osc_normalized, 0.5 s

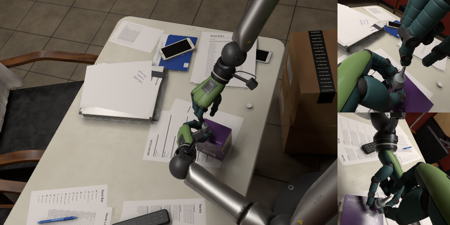R 511 182 942, 3 11 -99, 43 90 11, 13, tips 15 27 125, 15 66 125, 6 43 74, -10 40 66, -21 39 60. L 519 194 865, -34 -70 -63, -90 43 1, 16, tips 18 -30 124, 24 -62 125, 6 -62 125, -10 -42 58, -22 -40 53. Camera 171 766 1998, 36 -43 -83, -87 -47 -14

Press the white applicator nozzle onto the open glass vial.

[-0.175, -0.285, 0.274, 0.275, -0.373, -0.024, 0.74, 0.000, 0.000, 0.000, 0.000, 0.000, 0.000, 0.000, 0.000, 0.000, 0.000, 0.000, 0.000, 0.000, 0.000, 0.000, -0.086, 0.234, 0.286, 0.168, -0.175, 0.116, 0.22, -0.003, 0.047, 0.002, -0.004, -0.039, -0.002, 0.001, -0.037, 0.002, 0.001, 0.003, 0.019, 0.000, 0.001, 0.010]
